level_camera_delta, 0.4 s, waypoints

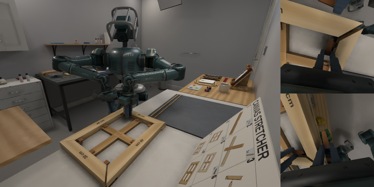R -173 400 744, 24 96 -17, -78 29 56, 17. L -68 385 674, -1 100 0, 56 0 83, 18. Base. Camera 422, 0 35 94, 100 0 0

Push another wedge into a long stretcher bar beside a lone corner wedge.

R501500500500500500483 L497501501500500500482 B500500500
